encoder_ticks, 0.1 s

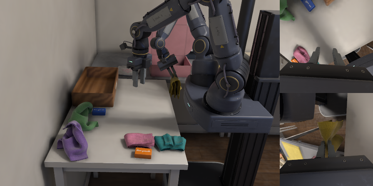R joints 49 28 31 132 -46 62 -65, 195 -303 825, -50 1 -87, 87 -1 -50, 8. L joints -26 27 -4 106 -20 57 -5, 413 88 943, 0 0 -100, -65 -76 0, 38. Torso joints 480. Base. Camera 440 1113 1371, -3 -91 -42, -100 2 3
2609,2361,2405,3550,1522,2748,1305,8,1748,2358,2007,3251,1815,2694,1996,38,480,0,0,2048

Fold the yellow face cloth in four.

2608,2363,2404,3548,1523,2751,1305,5,1748,2357,2007,3252,1815,2694,1996,38,480,0,0,2048
